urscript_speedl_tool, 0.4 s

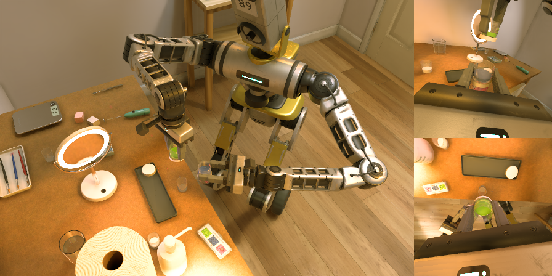R -89 760 630, 0 100 0, -68 0 73, 39. L -10 840 620, -99 0 14, 14 0 99, 40. Base. Camera 1706, 0 75 67, 100 0 0

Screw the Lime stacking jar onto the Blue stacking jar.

speedl(in_tool([-0.050, -0.063, 0.000, 0.00, 0.00, -0.69]), a=5) # right
rq_move(186) # right
speedl(in_tool([0.000, 0.000, 0.000, 0.00, 0.00, 0.00]), a=5) # left
rq_move(254) # left
set_base([0.000, 0.000, 0.000])
